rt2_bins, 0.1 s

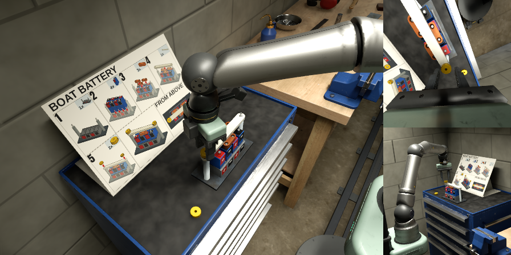R 522 294 1102, 1 0 -100, -93 36 0, 37. Camera 269 608 1603, 47 -51 -72, -78 -63 -7

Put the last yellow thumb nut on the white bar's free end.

0 126 133 129 128 128 159 168
